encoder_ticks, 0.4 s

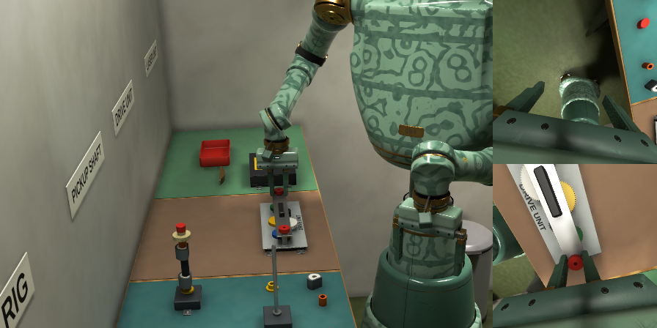R joints -48 34 9 121 55 -82 6, 126 -378 60, 3 2 -100, 48 -88 -1, 26. L joints 13 -2 -18 97 55 -139 71, 389 137 124, 0 0 -100, 0 -100 0, 110. Torso joints 492. Base. Camera 1497 508 808, -75 -54 -38, -57 82 -6
1506,2436,2148,3425,2674,1110,2111,26,2196,2030,1847,3151,2672,472,2857,110,492,0,0,2048

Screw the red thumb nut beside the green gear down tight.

1556,2240,2261,3422,2667,964,2611,0,2194,2030,1846,3155,2672,471,2859,110,492,0,0,2048
